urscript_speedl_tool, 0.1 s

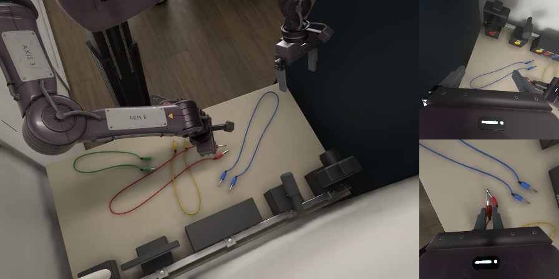R 78 897 340, 34 94 4, 12 0 -99, 13. L 304 676 475, 31 87 -39, -78 0 -62, 110. Base. Camera 975, 7 92 37, 100 -8 0

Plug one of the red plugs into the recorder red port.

speedl(in_tool([-0.001, 0.073, -0.002, -0.23, -0.02, 0.67]), a=5) # right
rq_move(255) # right
speedl(in_tool([0.000, 0.000, 0.000, 0.00, 0.00, 0.00]), a=5) # left
rq_move(0) # left
set_base([0.000, 0.000, 0.00])
